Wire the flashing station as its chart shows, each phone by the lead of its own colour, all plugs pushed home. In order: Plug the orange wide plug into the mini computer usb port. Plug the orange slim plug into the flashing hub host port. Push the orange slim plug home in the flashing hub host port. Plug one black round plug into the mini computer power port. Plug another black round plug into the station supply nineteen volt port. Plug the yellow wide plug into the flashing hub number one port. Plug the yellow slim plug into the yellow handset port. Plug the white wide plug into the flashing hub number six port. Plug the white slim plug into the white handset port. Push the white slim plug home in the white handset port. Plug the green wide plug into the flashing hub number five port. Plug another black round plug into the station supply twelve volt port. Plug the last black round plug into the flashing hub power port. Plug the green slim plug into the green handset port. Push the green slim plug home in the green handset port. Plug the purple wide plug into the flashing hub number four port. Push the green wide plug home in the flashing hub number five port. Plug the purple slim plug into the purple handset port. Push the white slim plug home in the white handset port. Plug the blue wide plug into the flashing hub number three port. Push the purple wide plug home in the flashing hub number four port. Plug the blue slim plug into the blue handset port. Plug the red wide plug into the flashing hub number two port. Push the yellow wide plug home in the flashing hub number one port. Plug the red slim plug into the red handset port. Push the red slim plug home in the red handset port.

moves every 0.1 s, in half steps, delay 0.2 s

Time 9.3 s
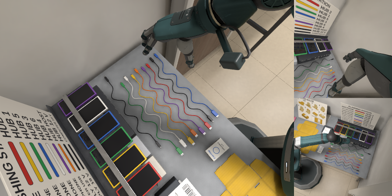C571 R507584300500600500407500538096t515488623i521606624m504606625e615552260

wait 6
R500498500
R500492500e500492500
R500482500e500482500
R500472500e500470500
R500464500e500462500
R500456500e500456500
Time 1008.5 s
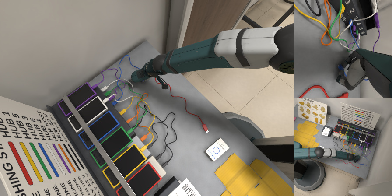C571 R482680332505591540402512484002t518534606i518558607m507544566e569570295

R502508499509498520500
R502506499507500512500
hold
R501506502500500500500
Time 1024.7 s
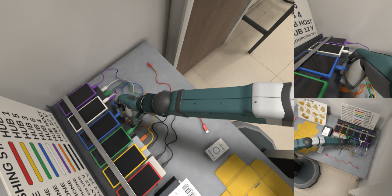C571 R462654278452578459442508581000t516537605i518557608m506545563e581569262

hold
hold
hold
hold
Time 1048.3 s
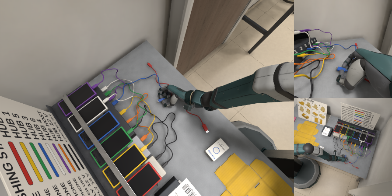C571 R505680301431567472462500593001t518534606i519557608m506544567e586566277

hold
R500496500
R500480500
R500462500
R496450497
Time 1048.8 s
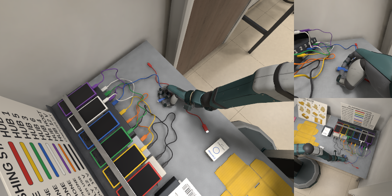C571 R505680301431567472462500593002t518534606i519557608m506545563e586566277

R494446494501498497500
R486436487503494494500
R479424482505492493500t501510495i501491495
R472418479505490493500
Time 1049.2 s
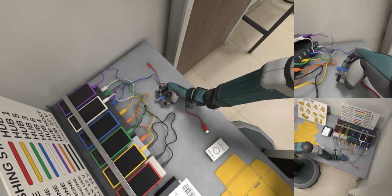C571 R505672301431567472462500592002t518534606i519557608m506545563e586557277

R467422477505490493500m500500499
R451434472503488494500t501509495
R437452468504488495500
R425472468501490497500
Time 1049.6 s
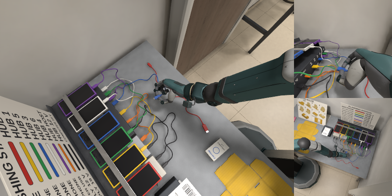C571 R501657298436571470456499590002t518534606i518557608m506545563e587543274

R420488466500490500500t501510495
R418496467500492500500
R419498469500492500500t501512494i503489494
R430500472500492500500t501514492i503487492
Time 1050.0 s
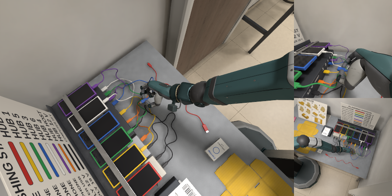C571 R485649291441573466449499586002t518534606i518557608m506545562e585543269

R444504474501494502500t501516491i502485490
R461508478501496502500t501517490i500484489
R470508482500496500500t502519489i503482488
R474508482500496500500t503518490i503484489
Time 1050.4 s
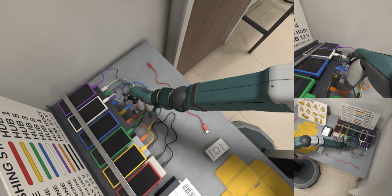C571 R471649284443574463444499583001t518535606i519557608m506545562e582554265

R479508482t502513493i502487492m500501499
Rt501509495i501491494
R496502497t501509495i502491495
R500500500501500502500
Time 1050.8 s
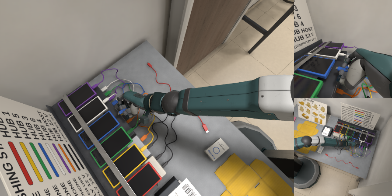C571 R465651280444574462442499582001t518535607i518557608m506545562e581561263

R500500500m500500501
hold
hold
hold
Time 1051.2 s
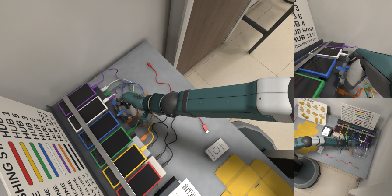C571 R465651280444573462442498581002t518534607i519557608m506546562e581562263

R497500499502498499500
R494500497503496496500
R493502495504496495500
R492500493504494495500
R493502495504494495500
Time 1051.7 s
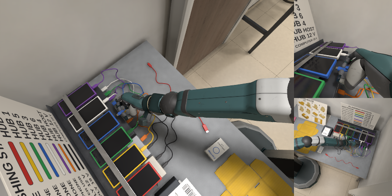C571 R464651280445574462441498581002t518534607i519557608m506546562e581563262

R494500497504496495500
hold
R499498498
hold
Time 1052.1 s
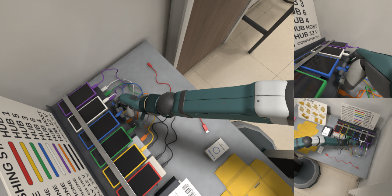C571 R462652279449577462438498579002t518534607i519557608m506546562e581565262

hold
hold
hold
hold
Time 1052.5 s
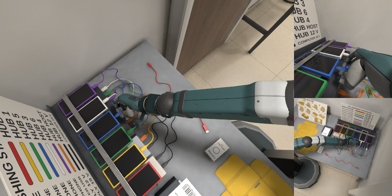C571 R462651279449578462438498578002t518534606i519557608m506546562e581565262

hold
R497502499
hold
R496500497
R495500496500498500500t501510495i501490494
Rt502512494i502489493
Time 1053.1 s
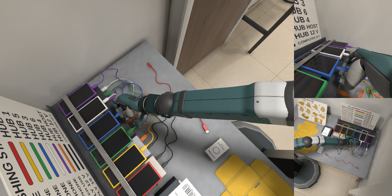C571 R462652278449578462438498578002t518534606i519557608m506546562e581566262

R497500495t502514493i503487492
Rt502516491i503485490
Rt502517490i503484489
Rt503519489i504482488
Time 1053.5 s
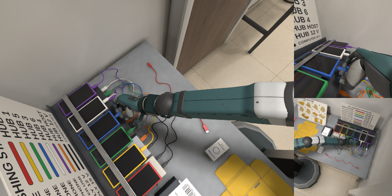C571 R462652278450578462438497578002t518534606i519557608m506546562e581567262

hold
hold
hold
hold
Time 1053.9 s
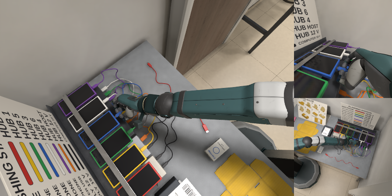C571 R462651278450578462438498578002t517534606i519557608m506546562e581566261

R495500496t503521487i504481486
R494500494
R493500492i505480486
R494500489
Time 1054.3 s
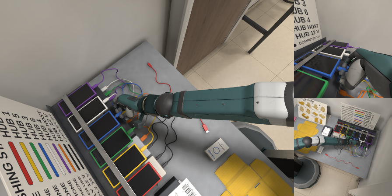C571 R462651278450578462438498578002t517535606i519557608m506546562e581566261

R494500489
R492500489503498501500
R492498489
R492498489
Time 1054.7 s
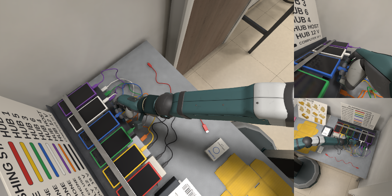C571 R462652278450577462437498578002t517535606i518558608m506546562e581567261

R493498488500498500500
R493498488
hold
hold
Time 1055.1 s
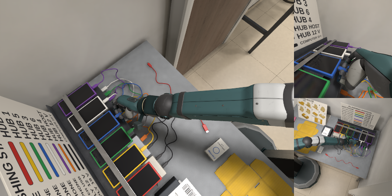C571 R461652277450578462437497578002t516535606i518558608m506546562e581567261

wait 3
R492498489
R491498491
R490498490
R491498491
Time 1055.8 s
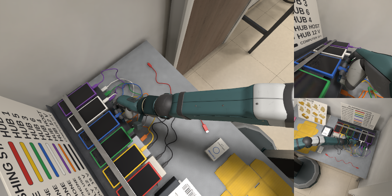C571 R461652277450578462437498578002t516535606i518558608m506546562e581568261

R490498490
R491498487
hold
hold
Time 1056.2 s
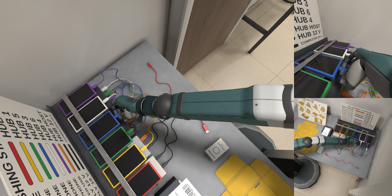C571 R460651277450578462437498577002t515535606i518558609m506546562e581569261

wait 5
R494500489t505521486i505479484
R492500489i505478484
hold
R491498487
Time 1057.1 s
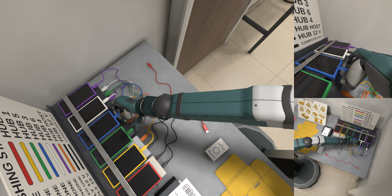C571 R460652276450578461437498577001t515535606i518558609m506546562e581569260

hold
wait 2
R493498492
R495498496
R499498498
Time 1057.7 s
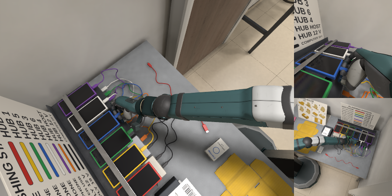C571 R460652276450577461437498577001t514536605i518559609m506546562e581570260

R501500502t505516491i504482489
R500500500500500500500t501506497i501493497
R500500500t500499500i500501500
R500500500t500496501i500503500
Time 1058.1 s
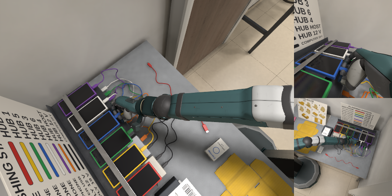C571 R460651276450578462437497577001t514536605i518558609m506546562e581569260

R501500502t500494501i500505499
hold
Rt500499500i499504500
Rt502500500i500501500m500499505
